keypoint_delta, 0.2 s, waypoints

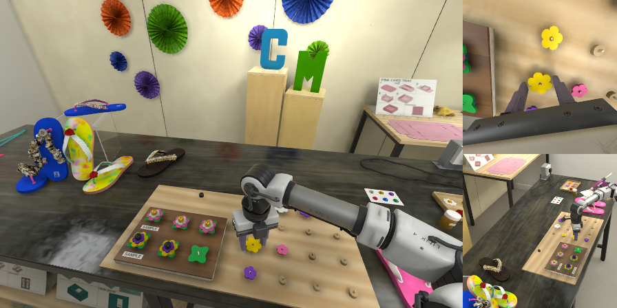R 62 524 365, 0 100 0, 97 0 26, 50. Base. Camera 555, 0 53 85, 100 0 0

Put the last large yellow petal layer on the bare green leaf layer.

R500500500514500503485500496 B500500500
